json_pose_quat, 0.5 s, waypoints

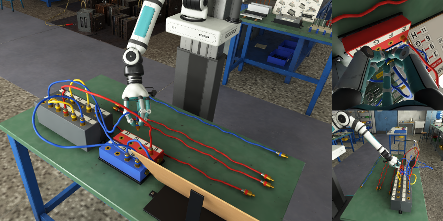R 764 192 129, 43 46 -77, 75 30 60, 16, tips 0 -11 143, 12 -4 146, 14 14 145, -12 13 145, -13 -4 146. Base. Camera 1442 744 798, -70 -44 -57, -57 82 6
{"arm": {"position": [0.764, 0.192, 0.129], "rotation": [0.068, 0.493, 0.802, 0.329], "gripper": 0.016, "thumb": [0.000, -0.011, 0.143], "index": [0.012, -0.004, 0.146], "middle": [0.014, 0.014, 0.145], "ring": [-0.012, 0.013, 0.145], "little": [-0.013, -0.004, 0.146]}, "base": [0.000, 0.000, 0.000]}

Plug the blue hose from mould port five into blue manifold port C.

{"arm": {"position": [0.865, 0.191, 0.125], "rotation": [0.070, 0.495, 0.801, 0.330], "gripper": 0.002, "thumb": [0.000, -0.007, 0.141], "index": [-0.001, 0.001, 0.137], "middle": [0.005, 0.006, 0.138], "ring": [-0.001, 0.002, 0.138], "little": [0.002, 0.002, 0.137]}}
